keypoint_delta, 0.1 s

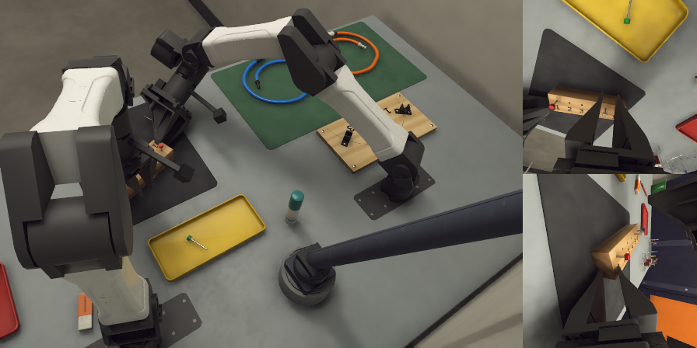R -153 692 548, -53 47 -70, -30 -88 -37, 26. L -159 641 397, -4 100 3, -57 0 -82, 22. Camera 1523, 8 82 57, 100 -9 0

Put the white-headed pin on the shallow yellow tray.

R500500500499496499502504502 L482500512482497514482497514
